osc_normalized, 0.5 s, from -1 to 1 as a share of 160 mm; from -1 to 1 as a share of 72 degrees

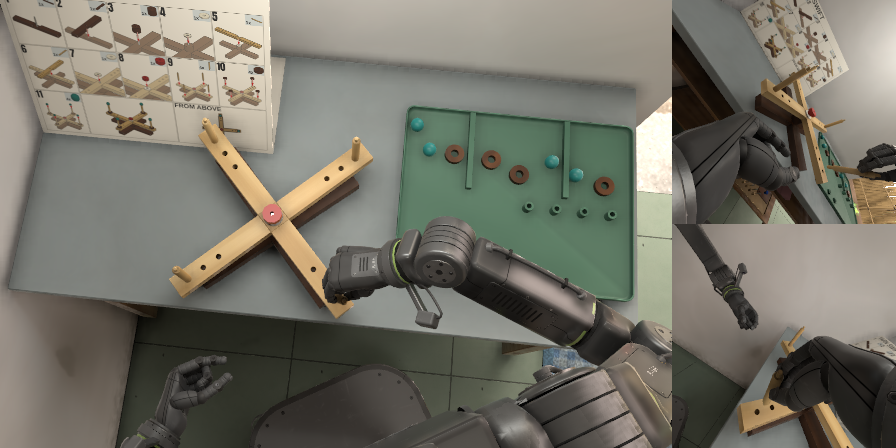R 312 -97 167, -7 25 -97, 48 86 19, 2, tips 13 28 105, 20 48 106, 5 38 104, -9 35 49, -18 35 44. L 287 110 107, 1 -100 1, -91 0 41, 8, tips 12 -25 105, 13 -54 106, 6 -37 62, -8 -33 55, -18 -33 50. Base. Camera 186 -37 1130, 23 -10 -97, -40 -92 0

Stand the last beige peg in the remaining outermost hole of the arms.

[0.016, -0.002, -0.022, -0.044, 0.084, 0.000, 1.00, 0.000, 0.000, 0.000, 0.000, 0.000, 0.000, 0.000, 0.000, 0.000, 0.000, 0.000, 0.000, 0.000, 0.000, 0.000, 0.000, 0.000, 0.000, 0.000, 0.000, 0.000, 0.81, 0.000, 0.000, 0.000, 0.000, 0.000, 0.000, 0.000, 0.000, 0.000, 0.000, 0.000, 0.000, 0.000, 0.000, 0.000, 0.000, 0.000, 0.000]
